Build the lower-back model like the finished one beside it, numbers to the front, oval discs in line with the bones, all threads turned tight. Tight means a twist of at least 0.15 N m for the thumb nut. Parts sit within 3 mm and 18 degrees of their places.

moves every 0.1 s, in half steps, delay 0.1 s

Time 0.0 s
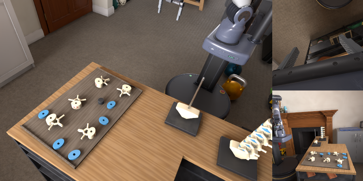C546 R558610507500600501580501440110e632511511

hold
B502498500
B509494500
B518488500
B527482500
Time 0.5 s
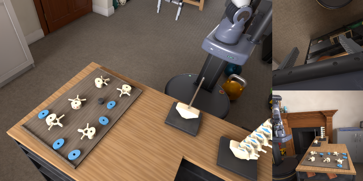C546 R554610506499600501580501440110e628511509

B535476500
B542472501
R498500499 B548468501
B552465500
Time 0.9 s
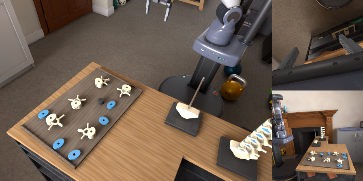C546 R534610498500600501580501441110e608511502

B554463500
B555462500
B555463501
B554464501
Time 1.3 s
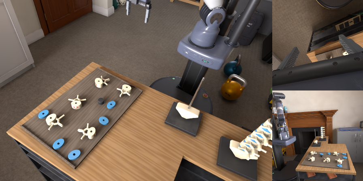C546 R507610489500600501580501441110e580511493

B550466500
B545469500
B539474500
B532479501
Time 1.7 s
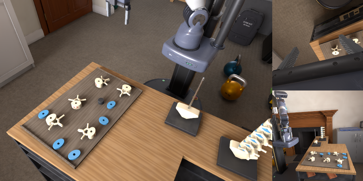C546 R483610480500600501580501441110e557511484

B524484500
B516489500
hold
hold
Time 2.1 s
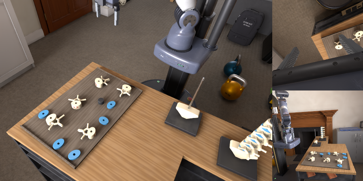C546 R475610477500600501580500441110e549511481

hold
hold
hold
R485510474501506498500
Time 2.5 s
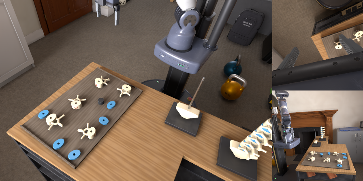C546 R476610477500600501580501441110e549511482

R470522445503516497500
R462528428507532494500
R463528431508544492500
R465526435507552490500
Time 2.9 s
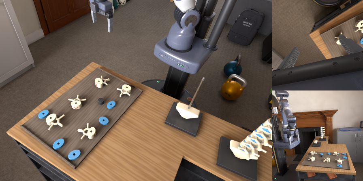C546 R468615464504600505566501425110e538516475

R468524438507556488460
R471522441506556487460
R473522442504556486460
R471522441504556486460
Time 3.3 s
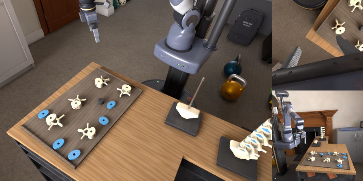C546 R461620451516599505528500404088e524525468

R471522441501554487460
R472522440499556487465
R472522440499556487500
R472522440498556486500
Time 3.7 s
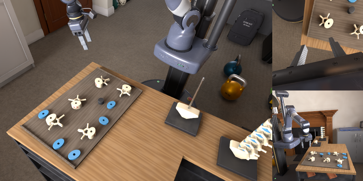C546 R454625437527596497487500401052e513537463

R471522437496556485500
R470520439495554487500
R467522435492556488500
R467520435491556490500
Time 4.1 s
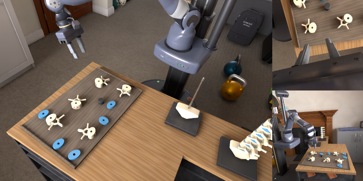C546 R447630424532593481448500415044e504548459

R467522435490558489500
R466520437489556491500
R464520438488556493500
R462520437488556493500
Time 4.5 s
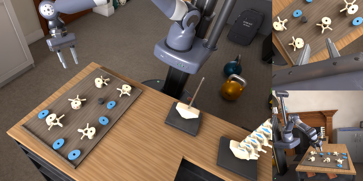C546 R440635409526588461417500444044e500557457

R462522437485556494500
R462522437485556495500
R462522437486558498500
R461520439487556501500
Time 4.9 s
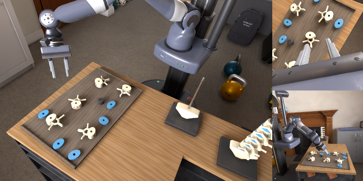C546 R431641395510582444402500482044e499561455

R459522440487558501500
R454526436486558502500
R452532431485554504500
R452538426489540504500
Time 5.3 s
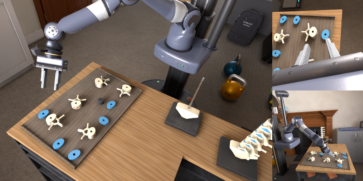C546 R421647381484576437403500524044e499565449

R454542430494526504500
R472534455497514503500
R490522483
R496508498
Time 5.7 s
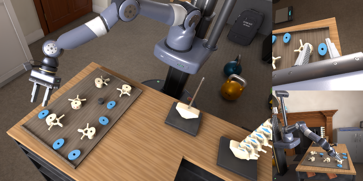C546 R414654371476574437407500536044e498578443

hold
R502500501
hold
R502500501
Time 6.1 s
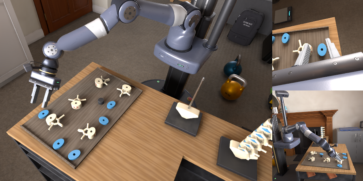C546 R414655370475573437407500536044e498578443

R499516502
R497536501
R499550502501500503500
R501556503
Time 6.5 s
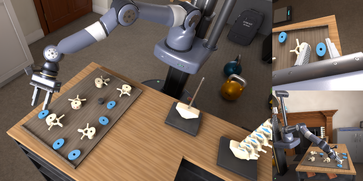C546 R414662371475574437407499536044e497584442

R502550501
R500538500
R502524501
R502514501
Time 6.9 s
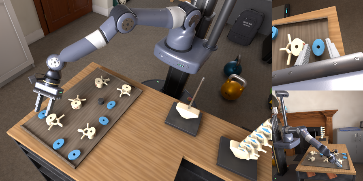C546 R414671370475574437407499536044e496591442

R502504501
hold
hold
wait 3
R503496503
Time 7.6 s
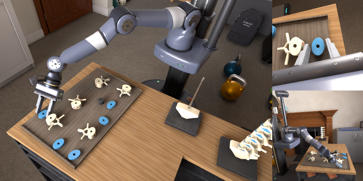C546 R414672370475574437407499536044e496591442

hold
hold
hold
R500498500498500499500
R499500497498500499460
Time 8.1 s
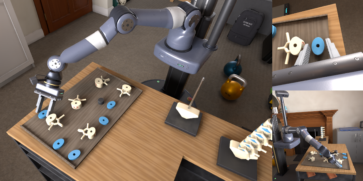C546 R414672371475573437407499536044e496591442

R498500499500500500460
R500498500500500500460
hold
hold
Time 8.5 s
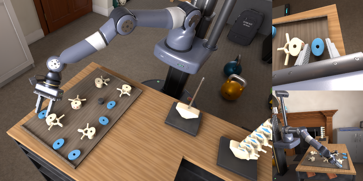C546 R413672370475573437407499536044e496592442

R502498501500500500460
hold
hold
R502492501
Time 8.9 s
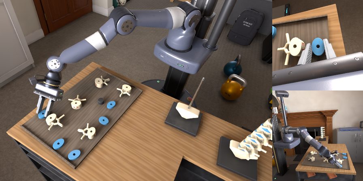C546 R414672370475573437407499536033e496592442

R504466502
R508438501500498500500
R530418502500496500500
R558414502500492500500
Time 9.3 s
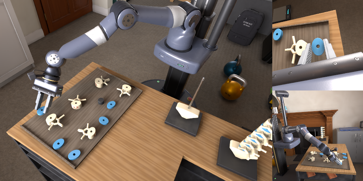C546 R416661371476573436406499535033e498580442

R587418501500482500500
R606428503500470500500
R617436501500460500500
R621442503501454498500
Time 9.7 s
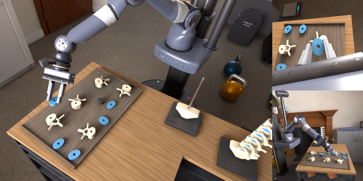C546 R437645371488573433401499516033e506556444

R627444504501450498500
R629448504501448498500
R627452504501450498500
R628452506498450499500
